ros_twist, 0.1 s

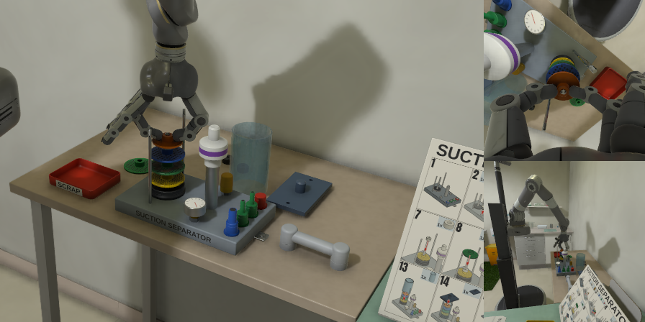R 452 -231 156, -1 3 -100, -25 97 3, 18, tips 0 -24 158, 30 115 165, 0 17 160, -30 114 166. Base. Camera -741 -644 782, 86 18 -47, 24 -97 6

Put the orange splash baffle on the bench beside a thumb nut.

twist: {linear: {x: 0.000, y: 0.000, z: 0.000}, angular: {x: 0.00, y: 0.00, z: 0.00}}
gripper: {position: 0.004}
thumb: {thumb_x: 0.000, thumb_y: 0.000, thumb_z: 0.000}
index: {index_x: 0.000, index_y: 0.000, index_z: 0.000}
middle: {middle_x: 0.000, middle_y: 0.000, middle_z: 0.000}
ring: {ring_x: 0.000, ring_y: 0.000, ring_z: 0.000}
cmd_vel: {linear: {x: 0.000, y: 0.000}, angular: {z: 0.00}}
